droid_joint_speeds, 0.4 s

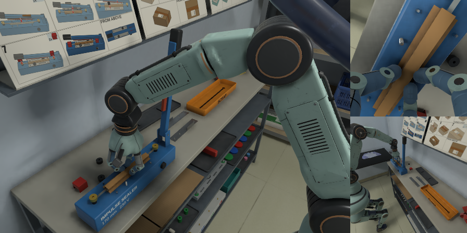R joints -16 15 97 -5 52 19, 477 126 927, 9 0 -100, 100 -1 9, 15, tips 0 -19 147, 12 9 144, -11 9 145. Torso joints 165. Base. Camera 50 498 1489, 47 -68 -57, -82 -58 1

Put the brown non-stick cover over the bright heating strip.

[0.05, 0.21, -0.34, 0.14, 0.43, -0.13, 1.00, 0.000, 0.000, 0.000, 0.000, 0.000, 0.000, 0.000, 0.000, 0.000, 0.000, 0.000, 0.000, 0.000]
